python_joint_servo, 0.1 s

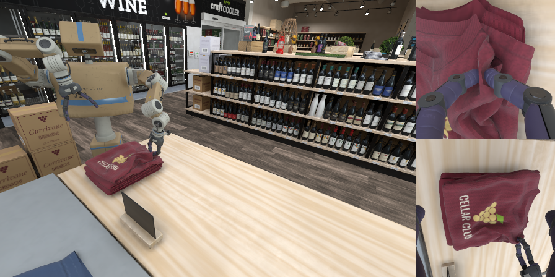R joints 125 5 -95 95 -70 40 64, 314 -15 1141, -13 20 -97, -55 80 24, 126, tips 0 -74 146, 0 74 147. L joints 96 20 -133 50 -71 50 -27, 421 303 913, -32 -22 -92, 76 51 -39, 0, tips 0 6 146, 0 -11 148. Torso joints 550. Base. Camera 1406 293 1469, -85 29 -44, 30 95 3
right.servo_j([2.180, 0.089, -1.659, 1.651, -1.226, 0.703, 1.120])
right.gripper.move(0.126)
right.move_thumb(0.000, -0.074, 0.146)
right.move_index(0.000, 0.074, 0.147)
left.servo_j([1.667, 0.349, -2.315, 0.872, -1.232, 0.872, -0.475])
left.gripper.move(0.000)
left.move_thumb(0.000, 0.006, 0.146)
left.move_index(0.000, -0.011, 0.148)
torso.move(0.550)
base.move(0.000, 0.000, 0.000)

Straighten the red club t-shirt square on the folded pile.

left.servo_j([1.632, 0.264, -2.464, 0.724, -1.193, 1.054, -0.522])
left.move_thumb(0.000, -0.025, 0.126)
left.move_index(0.000, 0.034, 0.116)
